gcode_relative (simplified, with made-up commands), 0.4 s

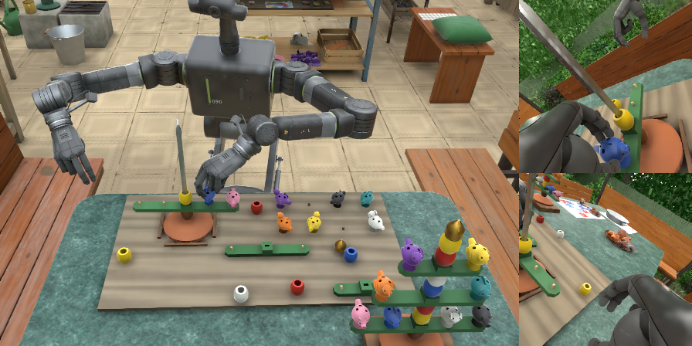R 595 -293 185, 6 24 -97, 85 50 17, 45, tips 15 17 124, 24 76 125, 6 77 125, -10 40 66, -22 39 60. L 566 36 148, 15 -23 -96, -62 73 -28, 29, tips 15 -25 124, 24 -68 126, 6 -70 126, -10 -43 56, -22 -42 51. Base. Camera 1520 296 999, -77 -10 -63, -14 99 2

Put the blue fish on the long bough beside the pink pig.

T2 G91 G1 X0.3 Y0.0 Z-12.0 A-0.3 B0.0 C-0.1 S30.4
T2 M100 (thumb) -0.8 10.3 1.9
T2 M100 (index) 0.1 -6.3 1.2
T2 M100 (middle) 0.3 -7.1 1.8
